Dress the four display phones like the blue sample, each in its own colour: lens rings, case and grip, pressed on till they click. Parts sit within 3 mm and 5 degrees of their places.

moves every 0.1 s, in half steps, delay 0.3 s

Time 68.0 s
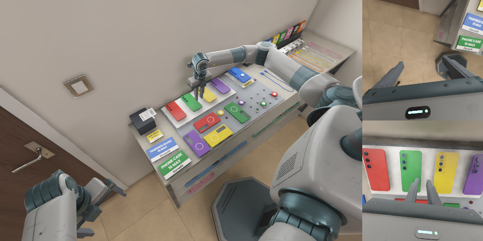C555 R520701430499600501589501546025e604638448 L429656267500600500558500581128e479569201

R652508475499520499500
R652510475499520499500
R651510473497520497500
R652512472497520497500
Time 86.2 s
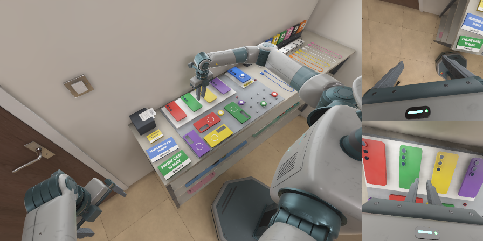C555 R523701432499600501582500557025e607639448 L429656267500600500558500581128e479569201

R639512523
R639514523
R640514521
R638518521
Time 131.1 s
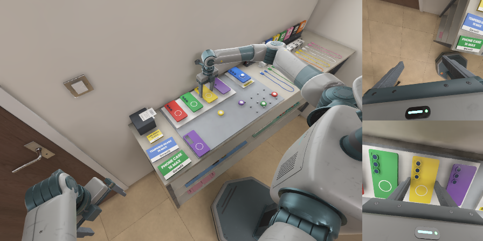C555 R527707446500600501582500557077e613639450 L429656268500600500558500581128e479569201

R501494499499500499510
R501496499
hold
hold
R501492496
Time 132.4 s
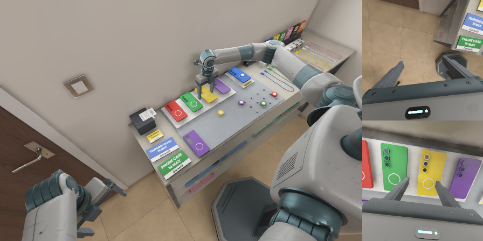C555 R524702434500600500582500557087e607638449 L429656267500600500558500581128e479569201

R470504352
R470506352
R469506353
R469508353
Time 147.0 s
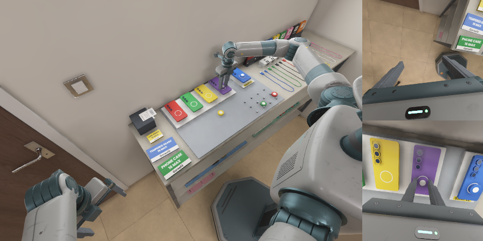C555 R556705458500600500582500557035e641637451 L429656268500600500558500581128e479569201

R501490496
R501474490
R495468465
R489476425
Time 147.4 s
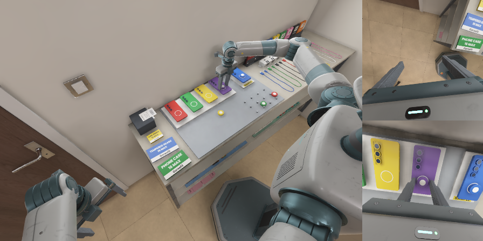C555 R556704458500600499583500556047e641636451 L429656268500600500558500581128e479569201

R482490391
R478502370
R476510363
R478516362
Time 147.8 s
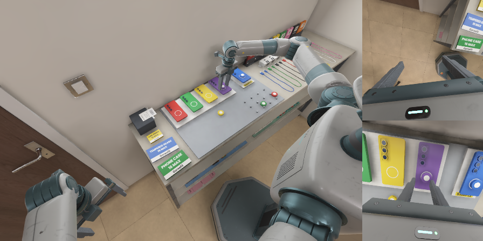C555 R555700449500600500583500556047e640636451 L429656268500600500558500581128e479569201

R479520363500500500500
R479524366
R482526383
R486526411
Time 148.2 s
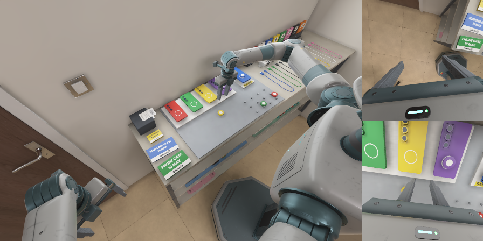C555 R551703427500600500583500556047e633639451 L429656268500600500558500581128e479569201

R492520442
R498514470
hold
hold
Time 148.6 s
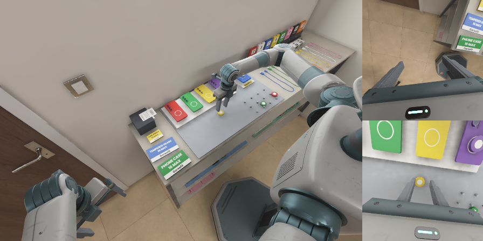C555 R548706412500600501583500556047e625643450 L429656267500600500558500581128e479569201

hold
hold
R501514501
R501528501
R503534500
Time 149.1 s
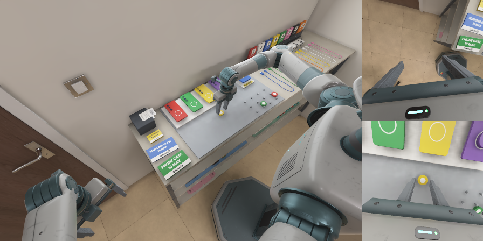C555 R548708410500600500583500557047e623645450 L429656267500600500558500581128e479569201

R501530499
R501518499
hold
hold
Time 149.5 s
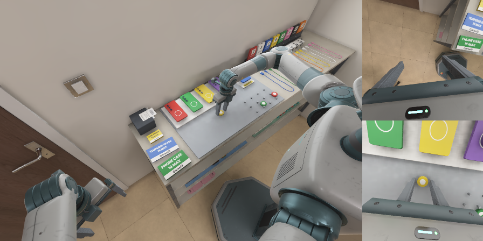C555 R548712410500600500583500556047e623647449 L429656267500600500558500581128e479569201

R503500500500500500477
hold
hold
hold
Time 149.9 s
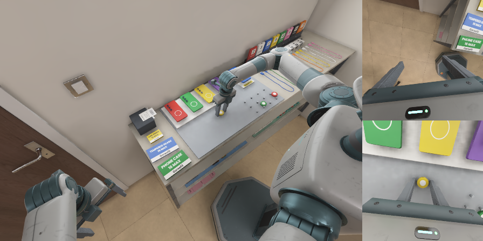C555 R548714410500600500583500557045e623648449 L429656267500600500558500581128e479569201

R503496500
R501480501
R497458509
R484440534
R467432566
R452442593
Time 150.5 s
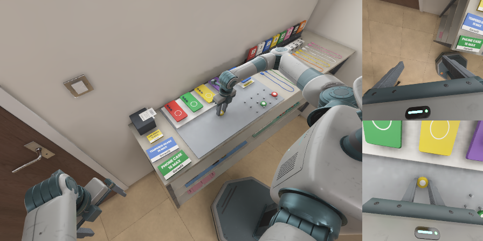C555 R548713410500600500583500557035e623648449 L429656267500600500558500581128e479569201

R444454610
R440472617
R441486613
R451498594
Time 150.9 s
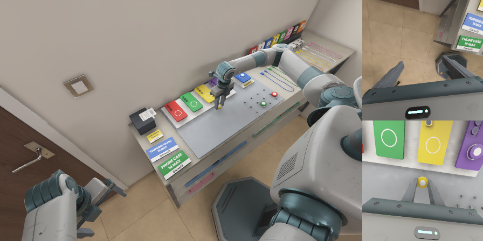C555 R543704418500600500582500557034e622643450 L429656267500600500558500581128e479569201

R464506569
R481508540
hold
hold
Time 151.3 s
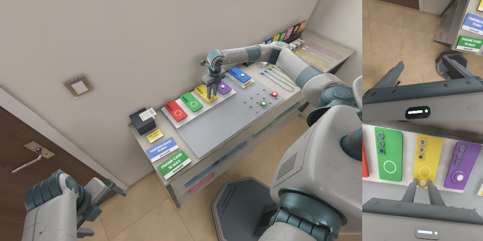C555 R533701437500600499583500556034e617640450 L429656268500600500558500581128e479569201

hold
hold
R503508500
R503514500
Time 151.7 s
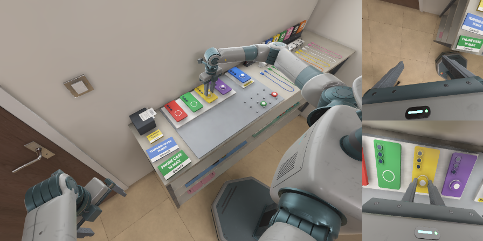C555 R531702441500600500582500557034e616640450 L429656267500600500558500581128e479569201

R504520499
R503520500
R501522499
R501526499
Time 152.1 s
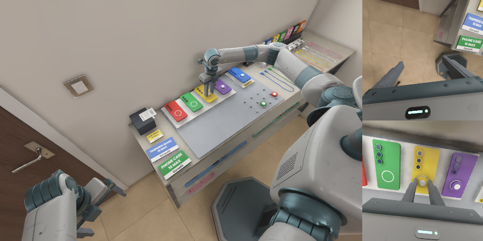C555 R531703441500600500583500556034e616641450 L429656267500600500558500581128e479569201

R501534499
R503542500
R503546500
R503544500
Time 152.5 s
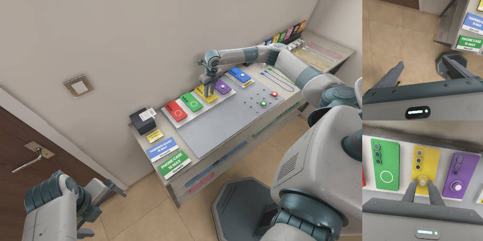C555 R531705441499600501583500556034e616642450 L429656267500600500558500581128e479569201

R503522500
R503498500
R503494500
R503492500
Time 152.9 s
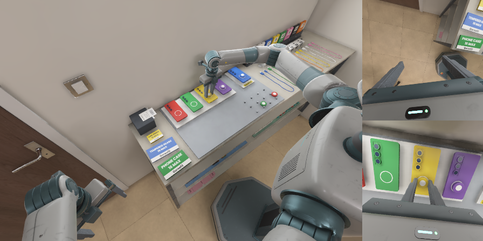C555 R531705441499600501583500556035e616642449 L430656267500600500558500581128e479569201

hold
hold
hold
hold
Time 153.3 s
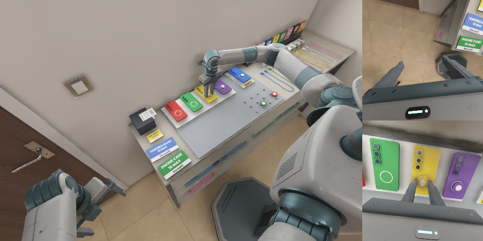C555 R531705441500600500582500557035e616642450 L429656268500600500558500581128e479569201

R501494499500500500513
R501498499
hold
hold
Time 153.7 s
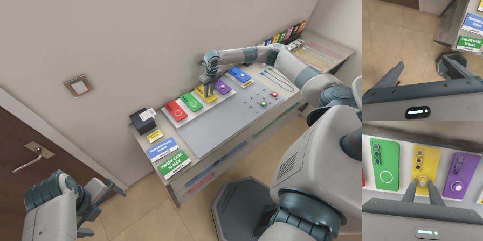C555 R531705441500600500582500557040e616642450 L429656268500600500558500581128e479569201

R506492500
R514476497
R541466492501502501500
R582470484501506501500
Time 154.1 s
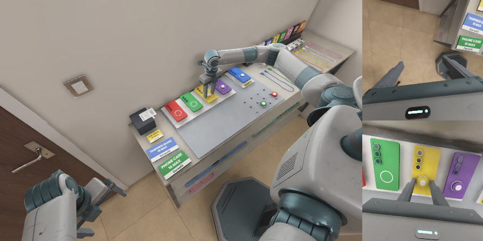C555 R531705441500600500582500557048e616642450 L429656267500600500558500581128e479569201

R617480479500510500500
R638492475499512499500
R645498473499512499500
R647504472499512499500
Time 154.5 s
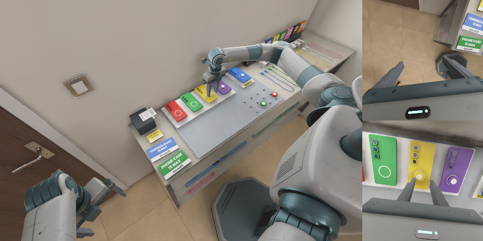C555 R538700439500600501583500555048e621640450 L429656267500600500558500581128e479569201

R647504472499512499500
R647506472499514499500
R647506472499514499500
R647508472499512499500
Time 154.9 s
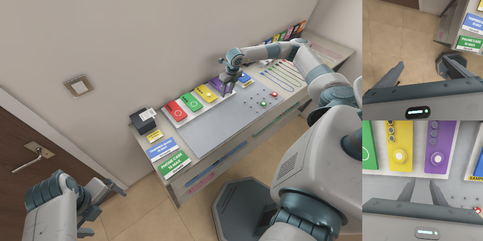C555 R561700435500600501587500549048e642638451 L429656268500600500558500581128e479569201

R647510472499512499500
R647512472499512499500
R644516472499512499500
R641520472500512500500
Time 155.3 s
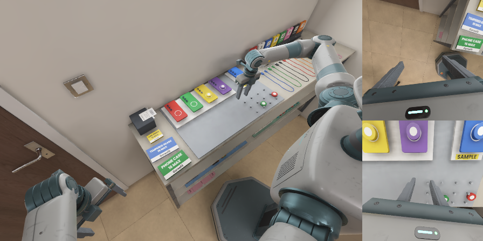C555 R584701431500600500590500543048e665633446 L429656268500600500558500581128e479569201

R623524477500510500500
R594526480500508500500
R561522486
hold
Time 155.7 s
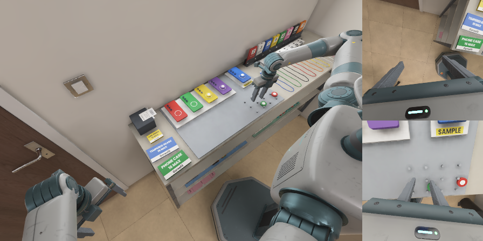C555 R607704427500600500593500537048e688623436 L429656268500600500558500581128e479569201

hold
R504500499
hold
hold
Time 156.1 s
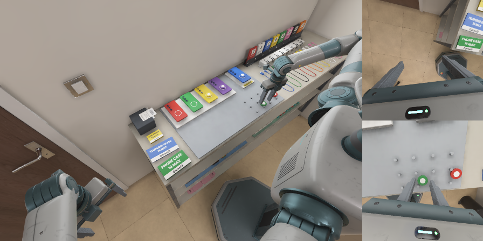C555 R616708425500600500594500534048e698615428 L429656268500600500558500581128e479569201

R503514497500502500500
R501528496
R500534497
R500530497
hold
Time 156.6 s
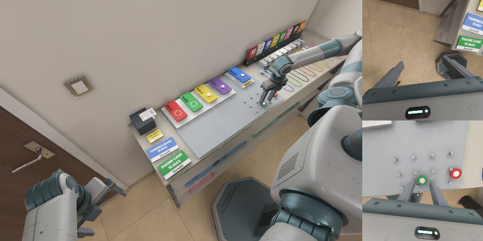C555 R617709425500600500594500534048e698615428 L429656268500600500558500581128e479569201

hold
hold
R501500499500500500477
hold
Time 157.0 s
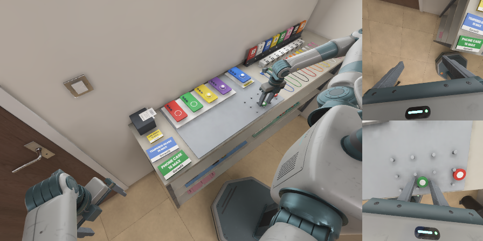C555 R617713425500600500594500534048e696616429 L429656268500600500558500581128e479569201

hold
hold
R500496500
R494482500
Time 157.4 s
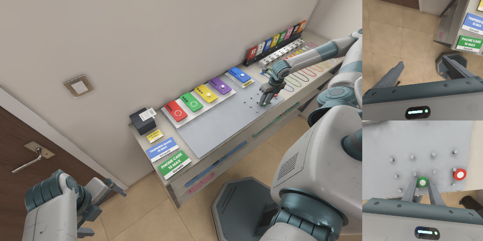C555 R617714425500600500594500534035e696616429 L429656268500600500558500581128e479569201

R483464500
R446456498
R408458497
R375466497
R360474498
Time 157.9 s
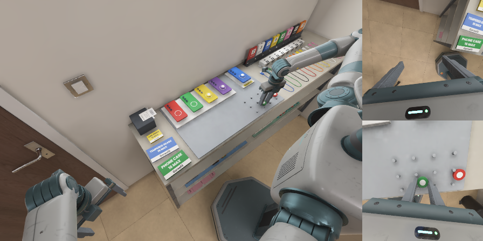C555 R614710425500600500594500533034e695617430 L429656268500600500558500581128e479569201

R356478497
R356482497e347568561
R357484496e345554551
R357486496e344546541
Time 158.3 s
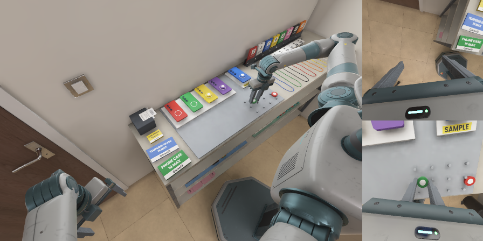C555 R596705425500600500594500534034e682627439 L429656268500600500558500581128e479569201

R356486497
R356488497
R354488498
R356490497
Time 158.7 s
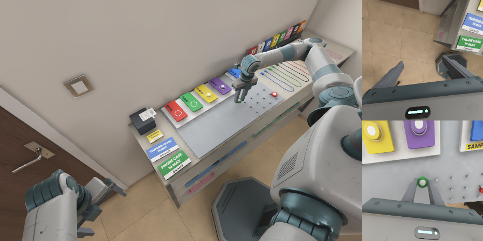C555 R570703425501600500594500534034e651638449 L429656268500600500558500581128e479569201

R356490497
R357492496
R356494497
R356494497
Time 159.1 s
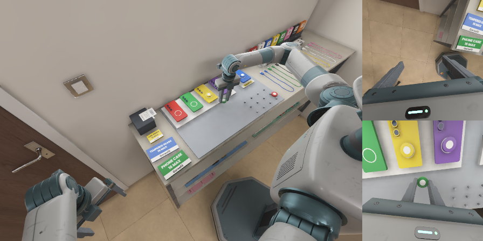C555 R550702425501600500594499533034e633642450 L429656268500600500558500581128e479569201

R358498497
R364498497
R388504498
R418504499
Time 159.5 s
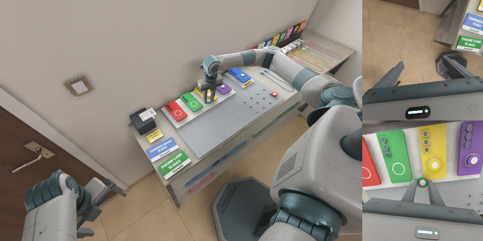C555 R526701424501600499594499534034e610644448 L429656267500600500558500581128e479569201

R453506499
hold
hold
R501498501
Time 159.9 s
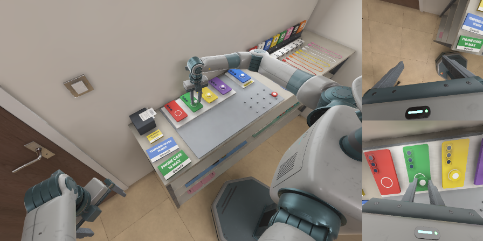C555 R508702424501600500594499534034e592644443 L429656267500600500558500581128e479569201

hold
hold
hold
hold
R504498501
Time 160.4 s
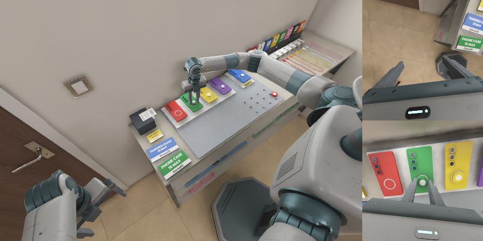C555 R507702424500600500594500534034e589645442 L429656267500600500558500581128e479569201

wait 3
R503506500
R504512499
R503518497
R501520499
